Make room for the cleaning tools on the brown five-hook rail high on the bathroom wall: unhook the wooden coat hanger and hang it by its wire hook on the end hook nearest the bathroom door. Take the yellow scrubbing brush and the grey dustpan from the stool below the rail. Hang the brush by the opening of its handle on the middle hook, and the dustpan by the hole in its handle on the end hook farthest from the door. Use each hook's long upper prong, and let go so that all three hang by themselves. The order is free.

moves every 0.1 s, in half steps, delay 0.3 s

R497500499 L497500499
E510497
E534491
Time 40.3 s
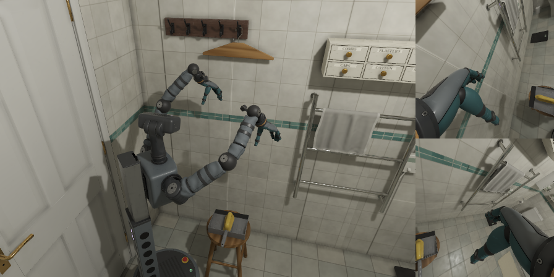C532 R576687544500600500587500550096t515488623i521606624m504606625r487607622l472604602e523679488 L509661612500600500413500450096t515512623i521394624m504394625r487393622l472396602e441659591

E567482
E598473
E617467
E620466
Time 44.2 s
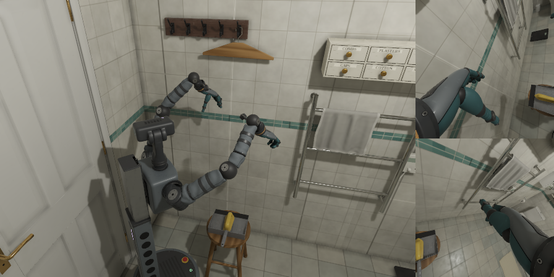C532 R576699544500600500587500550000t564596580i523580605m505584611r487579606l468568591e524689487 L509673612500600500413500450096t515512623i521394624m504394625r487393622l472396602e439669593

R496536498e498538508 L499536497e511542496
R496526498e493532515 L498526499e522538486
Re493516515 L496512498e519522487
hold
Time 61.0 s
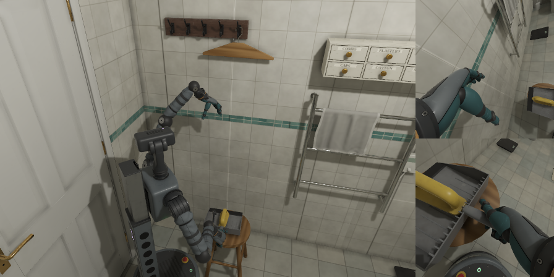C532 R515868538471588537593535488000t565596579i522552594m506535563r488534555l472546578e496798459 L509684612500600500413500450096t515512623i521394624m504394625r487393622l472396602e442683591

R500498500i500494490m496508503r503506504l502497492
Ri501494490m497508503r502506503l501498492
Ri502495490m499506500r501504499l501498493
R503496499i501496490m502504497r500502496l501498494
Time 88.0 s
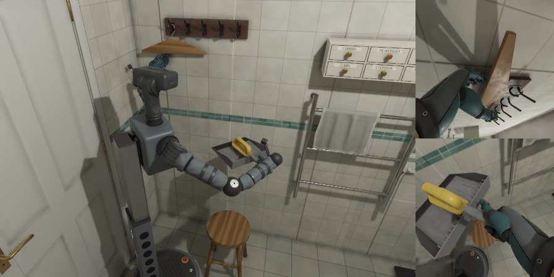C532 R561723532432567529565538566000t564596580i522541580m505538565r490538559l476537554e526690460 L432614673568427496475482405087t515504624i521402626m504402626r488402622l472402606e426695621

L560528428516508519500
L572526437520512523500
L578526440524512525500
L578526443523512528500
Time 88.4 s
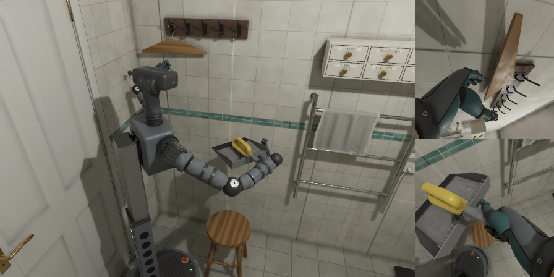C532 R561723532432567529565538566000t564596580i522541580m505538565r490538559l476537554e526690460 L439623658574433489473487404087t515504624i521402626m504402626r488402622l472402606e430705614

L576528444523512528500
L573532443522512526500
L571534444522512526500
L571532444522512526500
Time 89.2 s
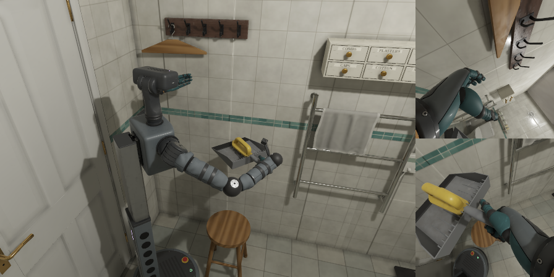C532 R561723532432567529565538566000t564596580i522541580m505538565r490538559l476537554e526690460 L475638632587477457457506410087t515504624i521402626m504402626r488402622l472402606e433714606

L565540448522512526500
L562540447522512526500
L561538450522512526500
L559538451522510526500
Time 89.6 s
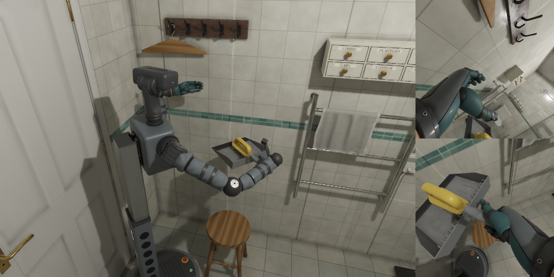C532 R562723532432567529565537566000t564596580i522541580m505538565r490538559l476537554e526690460 L489647621586500449449511415087t515504624i521402626m504402626r488402622l472402606e433714605

L558540452522510526500
L559540454522512526500
L557540455522512526500
L557540455522510526500e534478510
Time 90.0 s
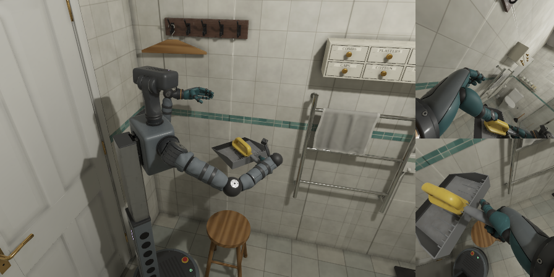C532 R562723532432567529565538566000t564596580i522541580m505538565r490538559l476537554e526690460 L503657610578526444439514422087t515504624i521402626m504402626r488402622l472402606e433713606

L553540457522510526500
L552538458522510526500
L550538459522512526500
L550540459522512526500
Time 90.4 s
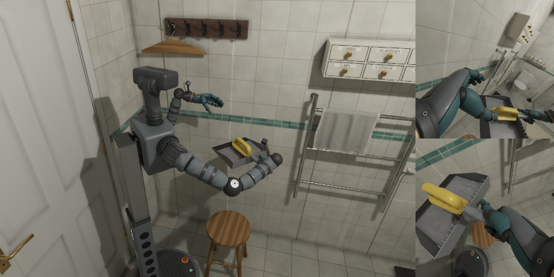C532 R562723532432567529565538566000t564596580i522541580m505538565r490538559l476537554e526690460 L516667600565551444430513430087t515504624i521402626m504402626r488402622l472402606e438709609

L550540459522510526500
L548538460521510525500
L546536464521512525500
L545534466522512526500
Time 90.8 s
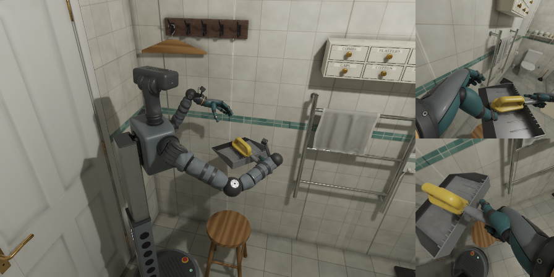C532 R562723532432567529565537566000t564596580i522541580m505538565r490538559l476537554e526690460 L529679590545575451421508440087t515504624i521402626m504402626r488402622l472402606e450700610

L545534466522510526500
L542534468520510523500
L523520480513506513500
hold
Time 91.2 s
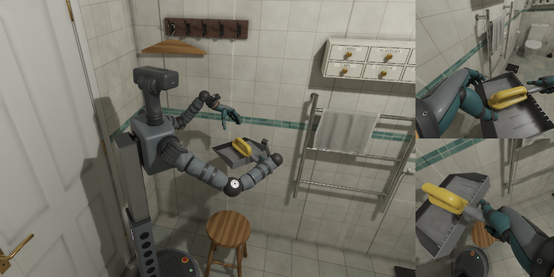C532 R562723532432567529565537566000t564596580i522541580m505538565r490538559l476537554e526690460 L538686583527588461415502447087t515504624i521402626m504402626r488402622l472402606e459695608

hold
hold
hold
hold
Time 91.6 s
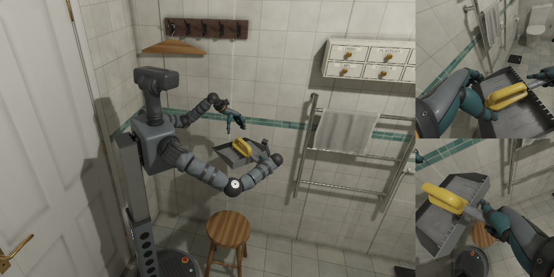C532 R562723532431567529565538566000t564596580i522541580m505538565r490538559l476537554e526690460 L542690580517593467413498450087t515504624i521402626m504402626r488402622l472402606e466690604

L498500501
L498500504
hold
hold
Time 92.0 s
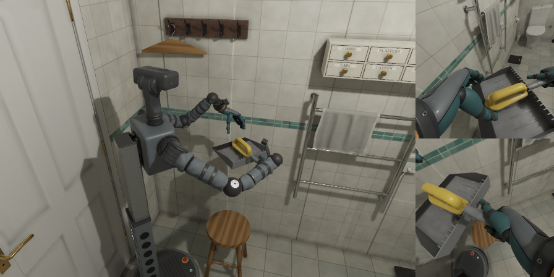C532 R562723532432567529565538566000t564596580i522541580m505538565r490538559l476537554e526690460 L542690580517593467413498450087t515504624i521402626m504402626r488402622l472402606e466690604

hold
L501526490500502500500
L507554480
L506558478499502498500
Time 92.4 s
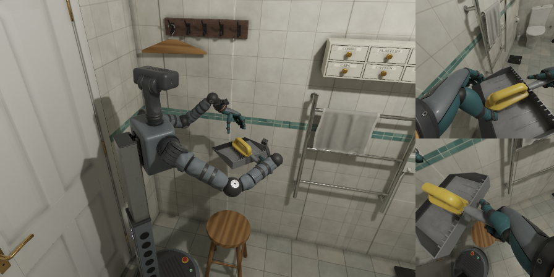C532 R562723532432567529565537566000t564596580i522541580m505538565r490538559l476537554e526690460 L543690580518593467413498450087t515504624i521402626m504402626r488402622l472402606e466691604

L505550481
L504546484
L504544484
L505542485
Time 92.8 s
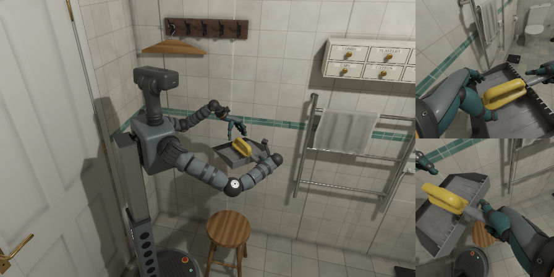C532 R562723532432567529565538566000t564596580i522541580m505538565r490538559l476537554e526690460 L544701577517592466413499451087t515504624i521402626m504402626r488402622l472402606e464696602

L505540485
L499524491
L496506498
hold
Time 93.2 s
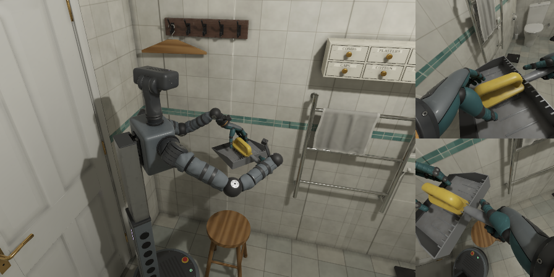C532 R562723532432567529565537566000t564596580i522541580m505538565r490538559l476537554e526690460 L547712572517592466413499451087t515504624i521402626m504402626r488402622l472402606e462702599

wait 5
Lt500495500i500504500m500504500r500504500l500504502
hold
Lt500495500m500505500r500504500l500504502
Lt500495500i500503500m500505500r500504500l500504502
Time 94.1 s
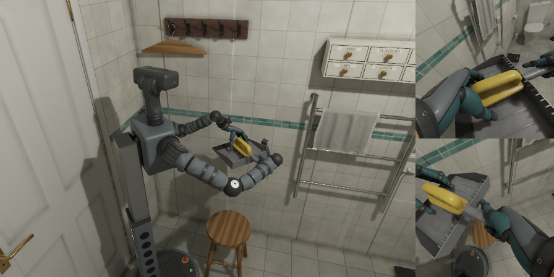C532 R562723532432567529565537566000t564596580i522541580m505538565r490538559l476537554e526690460 L547713572518592466413499451087t515504624i521402626m504402626r488402622l472402606e462703599

Lt500495500i500503500m500505500r500504500l500504502
Lt500495500i500503500m500505500r500504500l500504501
Lt500495500i500503500m500505500r500504500l500506501
Lt500496500i500503500m500505500r500504500l500504500
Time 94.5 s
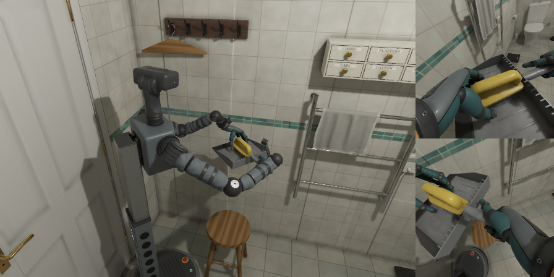C532 R562723532432567529565537566000t564596580i522541580m505538565r490538559l476537554e526690460 L547713572518592466413499451074t515497624i521408626m504408626r488407622l472408608e462703599

Lt500496500i500503500m500505500r500505500l500500499
Lt500496500i500503500m500505500r500505500
Lt500496500i500503500m500505500r500505500l499497498
Lt500501500i500503500m500501500r500505500l499497498
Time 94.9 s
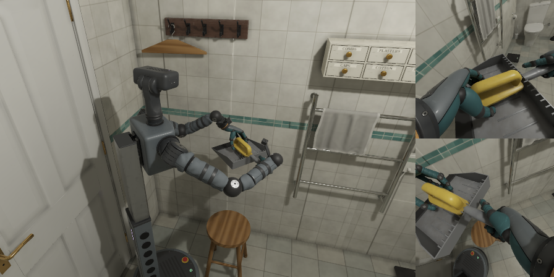C532 R562723532432567529565537566000t564596580i522541580m505538565r490538559l476537554e526690460 L547713572518592466413499451064t515492624i521411626m504414626r488412622l473417611e462703599

Lt500501500i500503500r500505500l499497498
Li500503500r500505500l499492498
Li500504500r500505500
Li500504500r500499500
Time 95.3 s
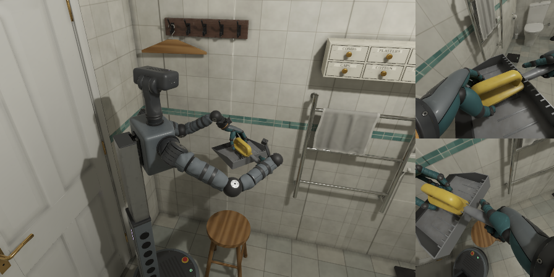C532 R562723532432567529565537566000t564596580i522541580m505538565r490538559l476537554e526690460 L547713572518592466413499451060t515491624i521415626m504417626r488418622l473418611e462703599

Li500504500r500499500
Li500505500
Lt500483499i500508499m500505499r500502499
Lt502465494i500516497m500509498r500504499l500501500
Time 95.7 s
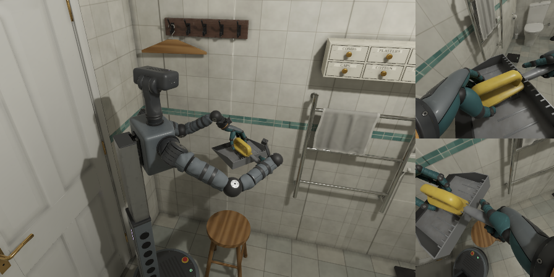C532 R562723532432567529565537566000t564596580i522541580m505538565r490538559l476537554e526690460 L547713572518592466413499451059t516492624i521419626m504417626r488420622l472410609e462703599

Lt504452487i500523495m500513497r500506499l500502501
L497498502t504455487i499524495
Lt503454486i499527494m500515497r500506499l500502501
Lr501507499
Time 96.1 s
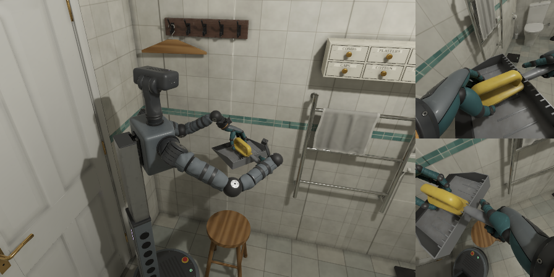C532 R562723532432567529565537566000t564596580i522541580m505538565r490538559l476537554e526690460 L547713572518592466413499451055t516489625i521420625m504418625r488421621l472411609e462703599

hold
Ll500499500
hold
L494484501
L491456505
L490434511499498498500
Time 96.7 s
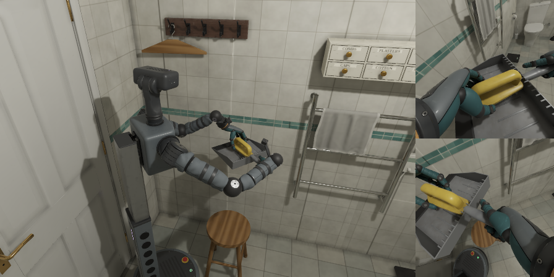C532 R562723532431567529565537566000t564596580i522541580m505538565r490538559l476537554e526690460 L547713572518592466413499451054t516488625i521420625m504419625r487422621l472413610e462703599

L487426513495496496500
L481424516489490493500
L475424521481484488500
L472424523476482484500
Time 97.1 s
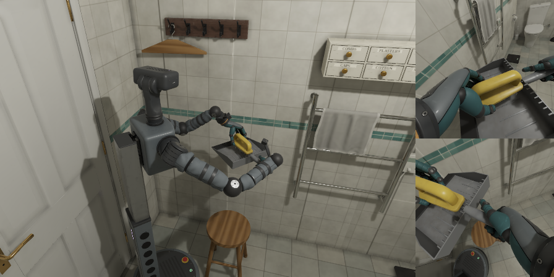C532 R562723532431566530565537566000t564596580i522541579m505538565r490538559l476537554e526690460 L546705573518592466413499451054t516488625i521420625m504419625r488422621l472413610e464699600

L472424523475480485500
L472424523475480485500
L471422522475480485500t501454485
L470422524475480485500
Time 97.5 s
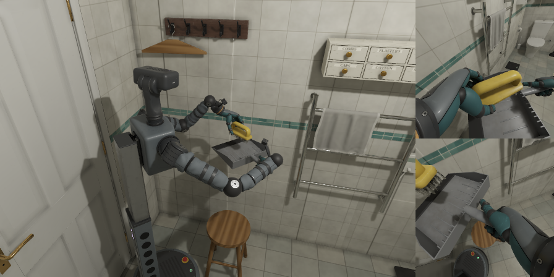C532 R562723532431566530565537566000t564596580i522541579m505538565r490538559l476537554e526690460 L542688577530585457419499442054t516488625i521420625m504419625r488422621l472413610e464696602

L471422526475480485500e497472523
L470422527475480485500e482460541
L468422528476480484500e478458541
L468424528476480484500e477458537
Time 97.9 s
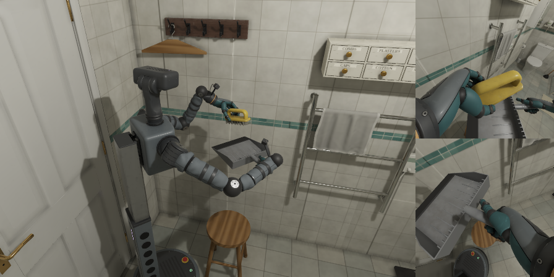C532 R562723532431566530565537566000t564596580i522541579m505538565r490538559l476537554e526690460 L537670582547571448429496430054t516488625i521420625m504419625r488422621l472413610e465693604

L469424530475480485500e476456535
L467422531475482485500e481458527
L467422531475482485500e479460527
L467424531475480485500e479460524
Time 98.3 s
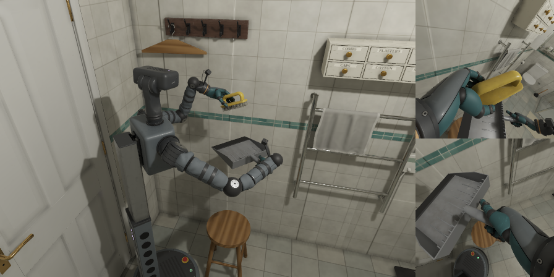C532 R562723532431566530565537566000t564596580i522541579m505538565r490538559l476537554e526690460 L532652588563554445440490421054t516488625i521420625m504419625r488422621l472413610e461684613

L465424532476478484500e481456518
L464422533476480484500e480458517
L464424533476480484500e484458512
Re503502510 L464426533475480485500e478458513
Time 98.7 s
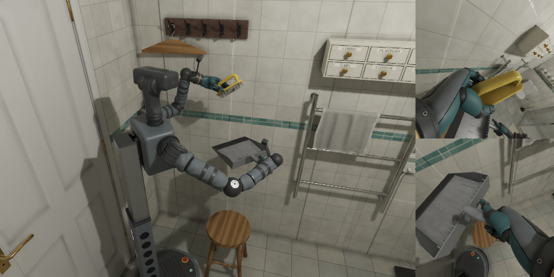C532 R562723532431566530565537566000t564596580i522541579m505538565r490538559l476537554e526690460 L526635595577535447450480415054t516488625i521420625m504419625r488422621l472413610e456674619

L464426533475480485500e482456508
L462426534476480484500e479458508
L462426534476480484500e476458507
L460426535475480482500e482456501
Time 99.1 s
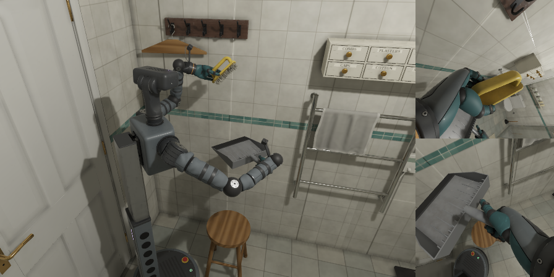C532 R562723532431566530565537566000t564596580i522541579m505538565r490538559l476537554e526690460 L518615604589514456462468413054t516488625i521420625m504419625r488422621l472413610e450661622

L460428535476480484500e492458495
L459430536475480485500e499458491
L459428536475480485500
L459430533476480484500
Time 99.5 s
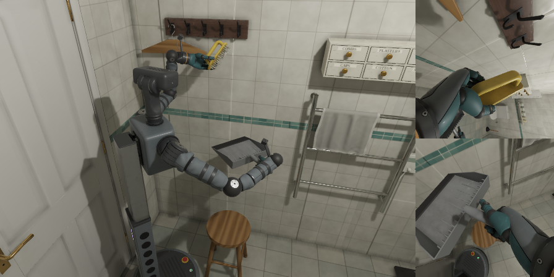C532 R562723532431566530565537566000t564596580i522541579m505538565r490538559l476537554e526690460 L511600612595497468470457415054t516488625i521420625m504419625r488422621l472413610e446653623

L459432533476480484500
L458432534476480484500
L456432535476478484500
L465448528481484488500
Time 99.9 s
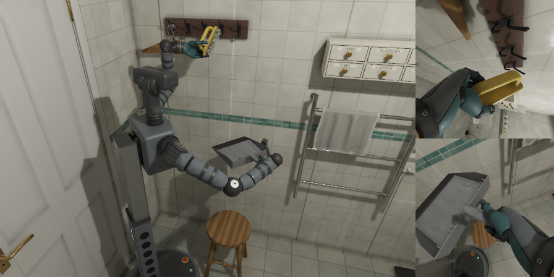C532 R562723532431566530565537566000t564596580i522541579m505538565r490538559l476537554e526690460 L502583621597481485477444420054t516488625i521420625m504419625r488422621l472413610e445642621

L483476510491492493500
L496494500
hold
hold
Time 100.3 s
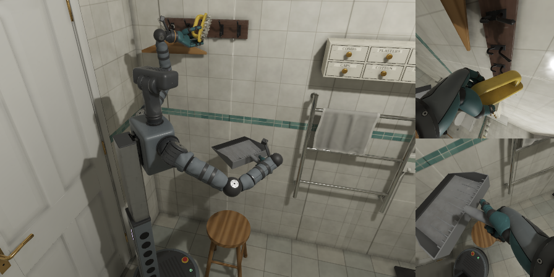C532 R561723532431566530565537566000t564596580i522541579m505538565r490538559l476537554e526690460 L494569629595470503481433428054t516488625i521420625m504419625r488422621l472413610e443632617

hold
hold
L494498494
hold
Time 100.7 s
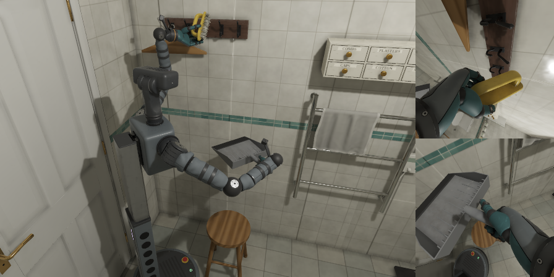C532 R562723532431566530565537566000t564596580i522541579m505538565r490538559l476537554e526690460 L494568629595469505482433428054t516488625i521420625m504419625r488422621l472413610e443631616

hold
hold
L503502517500496493500
L510502536501492486500t501455485r500506500
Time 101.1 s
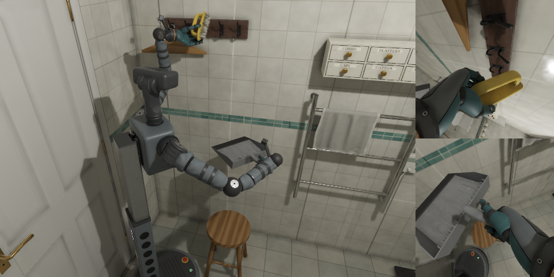C532 R562723532431566530565537566000t564596580i522541579m505538565r490538559l476537554e526690460 L494568629595469505482433428054t516488625i521420625m504419625r488422621l472413610e443631616

L512504544502494487500
L510504541500496493500
L506506534501498497500
L504508530
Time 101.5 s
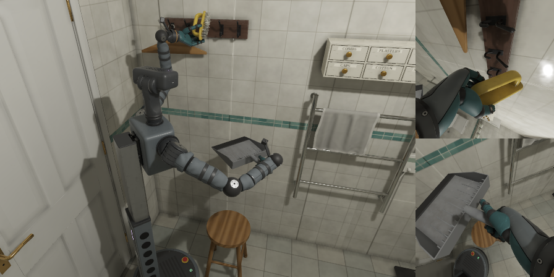C532 R562723532431566530565537566000t564596580i522541579m505538565r490538559l476537554e526690460 L496569635592462508479435427054t515488624i521420625m504419625r487421622l472413610e444636618

L504512526502500499500
L503516524
L503520521504500500500
L503520517508500498500e492530514
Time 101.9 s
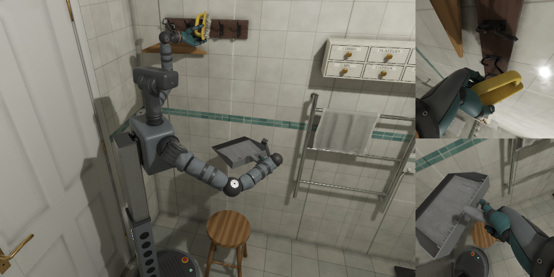C532 R561723532431567530565537566000t564596580i522541579m505538565r490538559l476537554e526690460 L498570642592461508479435427054t515488624i521420625m504419625r487421622l472413610e444638620

L503520517508500498500e488532514
L500520516510500497500
L501520513511500498500
L502520511511500498500
